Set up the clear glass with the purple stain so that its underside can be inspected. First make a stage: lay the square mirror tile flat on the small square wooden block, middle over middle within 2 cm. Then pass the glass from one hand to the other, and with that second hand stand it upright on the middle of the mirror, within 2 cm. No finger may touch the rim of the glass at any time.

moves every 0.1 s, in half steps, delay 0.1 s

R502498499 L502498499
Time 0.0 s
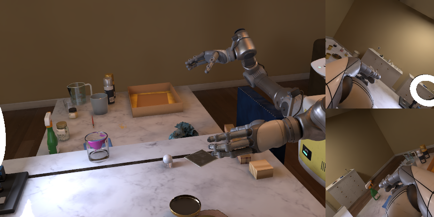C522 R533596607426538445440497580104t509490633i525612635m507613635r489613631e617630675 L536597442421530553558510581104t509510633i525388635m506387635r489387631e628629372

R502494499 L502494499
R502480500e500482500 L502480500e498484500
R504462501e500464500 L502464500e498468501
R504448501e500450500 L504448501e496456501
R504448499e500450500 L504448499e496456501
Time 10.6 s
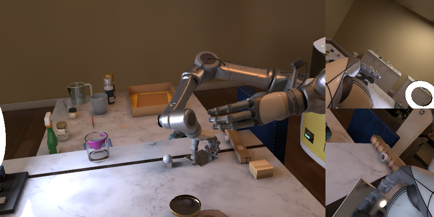C522 R533670539501600501580498560095t510496633i526604635m507609635r489544570e542592593 L536579442421530553558510581104t509510633i525388635m506387635r489387631e628610372

R501504504r500501498
Rt500505501
hold
Rm500498501r500500501
R498504508500504500500t500504501
R492504517500512500500e502502511
R486504532500522500500r500499501e503502521
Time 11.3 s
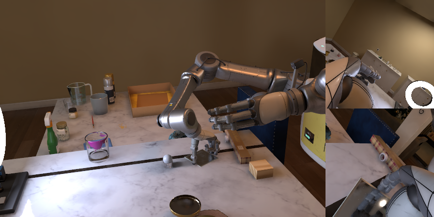C522 R533670539502600501581498558093t510497634i526603635m507609635r489544568e542592593 L536579442421530553558510581104t509510633i525388635m506387635r489387631e628610372

R481504545500530500500t500505500m500498500
R476506558500532500500t500506500i500498500m500497500r500500499
R474506568500534500500
R473504580500532500500t500505501i500497501r500501498
R473504590502530500500t500505501
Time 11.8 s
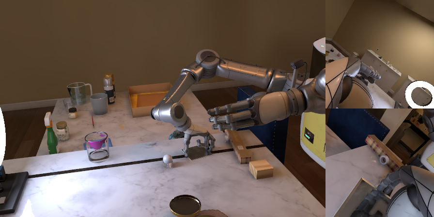C522 R527670552502600500594498535089t510499633i526603635m506607635r489544568e544592604 L536579442421530553558510581104t509510633i525388635m506387635r489387631e628610372

R473504596502528500500t500500501i500501500m501498500
R477506597500526500500i500501500r500499501
R482506592500520500500t500502500i500498500
R487504583502516500500t501505500i500497500r500499502e521500542
R493504566502510500500
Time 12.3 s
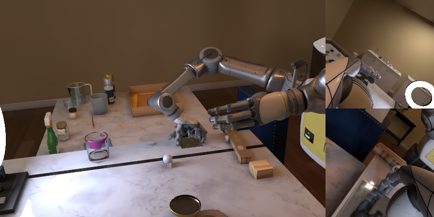C522 R521670574501600499599499514089t510498634i525603635m507606635r489544568e551593622 L536579442421530553558510581104t509510633i525388635m506387635r489387631e628610372

R497504547500506500500
R500506527t500499500i500502500
R501504513502502500500
R501504506t500502500i500499500m500500501r500500501
Rt500504500i500497500
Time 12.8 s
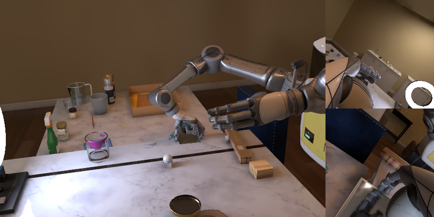C522 R520670582501600500600499510090t510498634i525603635m507605635r489543569e554593627 L536579442421530553558510581104t509510633i525388635m506387635r489387631e628610372

hold
Rt500502501i500499501
Rt499497501i500504501m501503500r500500501
Rt499492500i500508500m501506500
Rt499491499i501510499m500507500r500500502
Rt499492498i501509498m500506500r500500501
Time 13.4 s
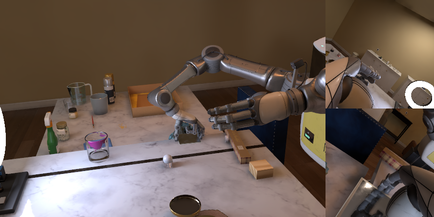C522 R520670582502600500600498509094t510496634i525605636m507608635r489543570e554593627 L536579442421530553558510581104t509510633i525388635m506387635r489387631e628610372

Ri501507498
Rt499496499
Ri500503499
Rt500501500i499500500
Rt500502501i500498501
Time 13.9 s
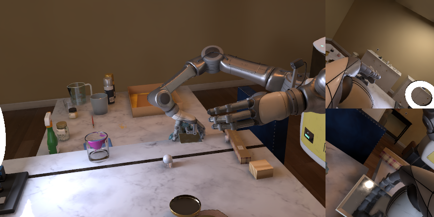C522 R520671583502600500600498510104t508487632i526615634m507613635r489543571e554593627 L536579442421530553558510581104t509510633i525388635m506387635r489387631e628610372

Rt500502501
Ri500498501m500500501
hold
Rt500501501
Ri500499501
hold
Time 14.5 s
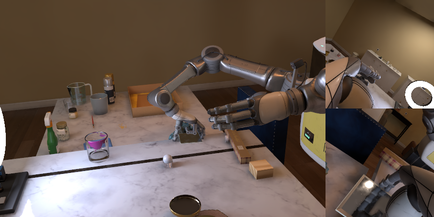C522 R520670583502600500600498510104t509489633i526613635m507613635r489543571e554593627 L536579442421530553558510581104t509510633i525388635m506387635r489387631e628610372

hold
hold
R502498500i500499501m500499501
R503492505
R506490520499502504500m500499500
R509492539499504504500i500501500
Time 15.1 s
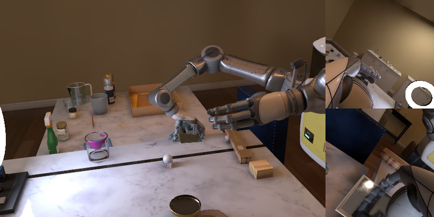C522 R520670583502600500600498510104t509490633i526612635m507613636r489543571e554593627 L536579442421530553558510581104t509510633i525388635m506387635r489387631e628610372

R512496552500506502500i500501500
R514502555500504502500
R510508544
R506512528
R503516513
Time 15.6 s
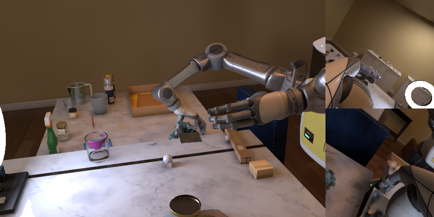C522 R522670594500600499600500506104t509490633i526612635m507612636r489543571e560592636 L536578442421530553558510581104t509510633i525388635m506387635r489387631e629610372

R503518505
R502512500
hold
hold
Rt501504501i500498501m500499500
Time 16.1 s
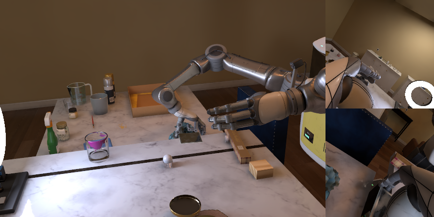C522 R522674596500600500600500506104t509490633i526612635m507612636r489543571e560594636 L536579442421530553558510581104t509510633i525388635m506387635r489387631e628610372

Rt501507501i500494501m500495500
Rt502510501i500491501m500492500
Rt500501500i500501500m500490500
Rt500504501i500504499m500501500
Rt500510502i500502499m500501500r500500499
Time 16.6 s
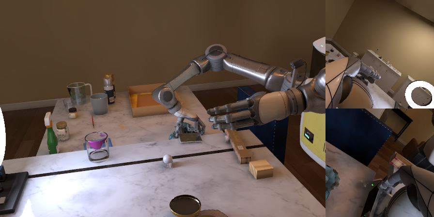C522 R522673596500600500600500506098t509492633i526608636m507604635r489543571e560594636 L536579442421530553558510581104t509510633i525388635m506387635r489387631e628610372

Rt501515503i500497501m500499500r500500497
Rt500513502i499493502m500494500
Rt500511501i499490502m500492500r500500497
Rt499511501r500500497
Rt500512501i499492502r500500497
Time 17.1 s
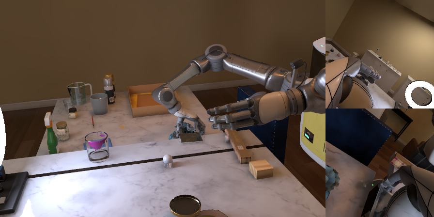C522 R522673596500600500600500506095t510496634i526609636m507605635r489543568e560594636 L536579442421530553558510581104t509510633i525388635m506387635r489387631e628610372

Rt500514502i500495502r500500497
Rt500513502r500501497
Rt499513502i500492502r500501497
Rt499513502i499493502r500501497
R502498499t500514501m500496500
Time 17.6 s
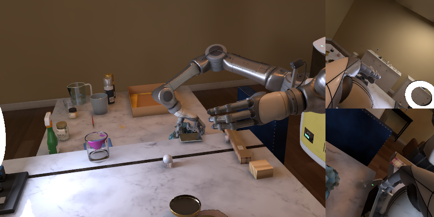C522 R522673596500600500600500506096t509494634i526608636m507604635r489544563e560594636 L536579442421530553558510581104t509510633i525388635m506387635r489387631e628610372

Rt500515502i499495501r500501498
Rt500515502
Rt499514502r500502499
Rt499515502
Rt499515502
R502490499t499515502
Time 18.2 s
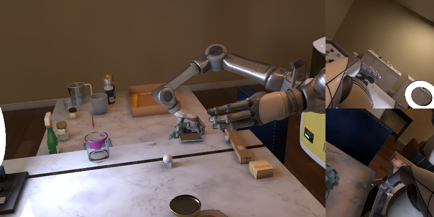C522 R522673596500600500600500506096t509494634i526608636m507604635r489547560e560594636 L536579442421530553558510581104t509510633i525388635m506387635r489387631e628610372

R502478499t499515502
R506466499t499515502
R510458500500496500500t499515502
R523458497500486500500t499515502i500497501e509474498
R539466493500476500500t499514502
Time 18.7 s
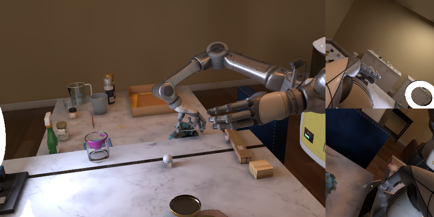C522 R523666595500600500600500509094t510495634i526606637m507605635r489547560e562591637 L536579442421530553558510581104t509510633i525388635m506387635r489387631e629610372

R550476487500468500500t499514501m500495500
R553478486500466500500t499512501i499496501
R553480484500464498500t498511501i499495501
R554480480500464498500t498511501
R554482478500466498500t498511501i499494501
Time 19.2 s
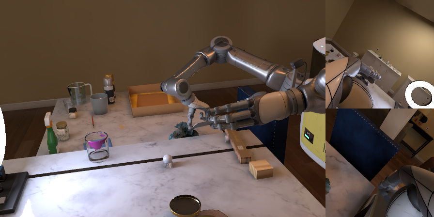C522 R536661592499600500593501537093t510497634i526608636m506605635r489547560e565585639 L536579442421530553558510581104t509510633i525388635m506387635r489387631e628610372

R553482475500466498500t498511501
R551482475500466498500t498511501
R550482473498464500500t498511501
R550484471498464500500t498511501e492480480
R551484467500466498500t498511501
